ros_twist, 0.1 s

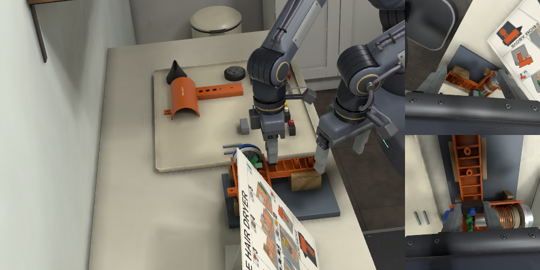R 456 103 874, 0 0 -100, 0 100 0, 37. L 344 278 977, 9 -18 -98, 88 47 0, 90. Base. Camera 617 1322 1810, -1 -81 -58, -99 7 -9

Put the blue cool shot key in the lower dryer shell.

right_twist: {linear: {x: 0.003, y: -0.001, z: -0.015}, angular: {x: 0.00, y: 0.00, z: 0.00}}
right_gripper: {position: 0.033}
left_twist: {linear: {x: 0.000, y: 0.000, z: 0.000}, angular: {x: 0.00, y: 0.00, z: 0.00}}
left_gripper: {position: 0.090}
cmd_vel: {linear: {x: 0.000, y: 0.000}, angular: {z: 0.00}}
